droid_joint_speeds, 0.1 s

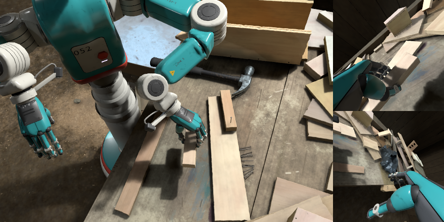R joints 102 49 -63 123 -109 101 -114, 360 -119 216, 0 0 -100, 100 0 0, 63, tips 10 -8 81, 14 69 82, 3 70 83, -8 70 80, -19 69 68. L joints 95 42 -96 112 42 -95 129, 419 141 80, 25 -10 -96, -60 -79 -7, 23, tips 10 -14 82, 14 -48 83, 2 -46 83, -8 -45 80, -18 -43 73. Torso joints 221. Camera 725 37 690, -56 11 -82, 37 92 -12

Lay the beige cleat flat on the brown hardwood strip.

[0.01, 0.00, 0.00, 0.00, 0.00, 0.00, 0.00, 0.00, 0.000, 0.000, 0.000, 0.000, 0.000, 0.000, 0.000, 0.000, 0.000, 0.000, 0.000, 0.000, 0.000, 0.000, 0.000, -0.12, -0.60, 0.06, 0.28, -0.03, -0.39, 0.29, 0.87, 0.000, 0.000, 0.000, 0.000, 0.000, 0.000, 0.000, 0.000, 0.000, 0.000, 0.000, 0.000, 0.000, 0.000, 0.000, -0.001]
